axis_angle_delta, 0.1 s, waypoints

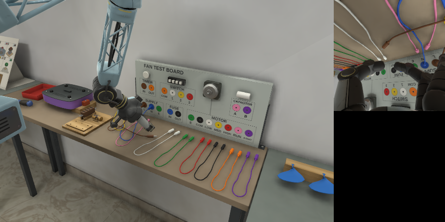R 665 -211 72, 57 -36 -74, 63 76 12, 22, tips 0 -24 157, 30 125 157, 0 22 160, -30 123 159. Camera -171 -590 601, 84 29 -45, 34 -94 2

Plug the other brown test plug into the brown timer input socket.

position: 0.2 0.3 -0.1; rotation: -0.03 0.01 -1.00 15.3; gripper: 2.2; thumb: 0.0 0.0 0.0; index: 0.0 0.0 0.0; middle: 0.0 0.0 0.0; ring: 0.0 0.1 -0.1
